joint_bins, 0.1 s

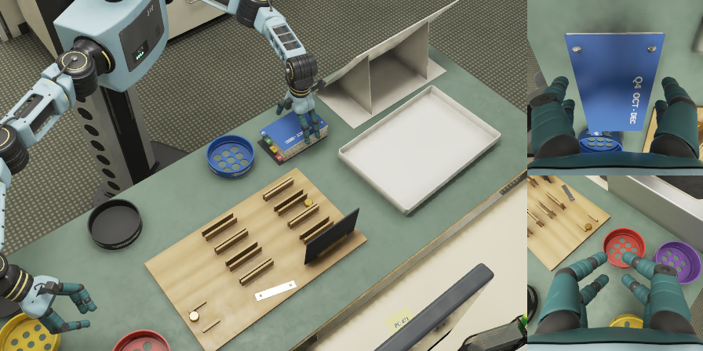R joints 79 97 -78 46 132 -73 20, 387 -733 178, 69 16 -71, 23 -97 0, 19, tips 19 -18 131, 19 17 131, -19 17 131, -19 -17 131. L joints 76 8 -70 58 -112 96 16, 571 44 66, 0 -1 -100, 87 -50 1, 112, tips 19 69 129, 19 -69 129, -19 -69 130, -19 69 129. Torso joints 631. Base. Camera 914 -971 1297, -24 53 -81, 91 41 0

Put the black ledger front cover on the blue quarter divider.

128 128 128 128 128 128 128 42 128 128 128 128 128 128 128 128 128 128 128 128 130 130 131 141 127 125 134 255 128 130 127 128 126 127 128 126 127 128 130 127 128 128 128 128
